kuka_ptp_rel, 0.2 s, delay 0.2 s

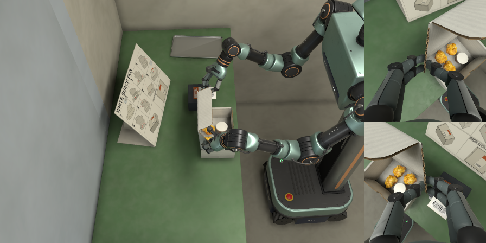R joints 19 0 103 21 -91 62, 600 -153 962, 48 36 -80, 57 -82 -3, 0, tips 0 -7 145, 12 7 146, -12 8 146. L joints 24 -1 95 24 -91 55, 619 131 962, 43 -43 -80, -68 -74 3, 0, tips 0 7 144, 12 -7 146, -12 -8 146. Torso joints 749. Base. Camera 684 945 2368, 2 -55 -83, -100 4 -6

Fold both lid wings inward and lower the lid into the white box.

R: PTP_REL {A1 -2.36, A2 -1.16, A3 1.79, A4 -0.10, A5 2.68, A6 7.07}
L: PTP_REL {A1 -2.44, A2 -0.75, A3 2.01, A4 0.53, A5 2.47, A6 7.25}
